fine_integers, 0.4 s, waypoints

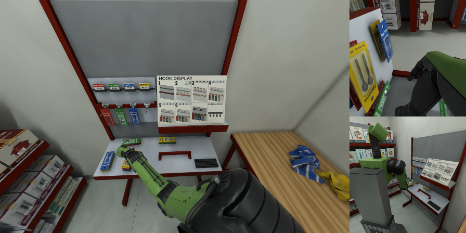R 703 -175 145, 63 -52 -58, 68 73 8, 39, tips 15 10 124, 15 84 125, 6 44 74, -10 40 66. Base. Head -44 38. Camera 112 -61 832, 56 -55 -62, -70 -71 0
70289,-17506,14517,8494,20335,-3369,3911,1472,959,12403,1477,8377,12545,637,4364,7388,-975,4017,6577,0,0,0,-7753,6642

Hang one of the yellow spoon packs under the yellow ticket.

67405,-13595,10054,10990,23545,-3020,3920,1469,961,12403,1479,8396,12545,638,4372,7360,-982,4097,6499,-3,0,3,-7737,6647
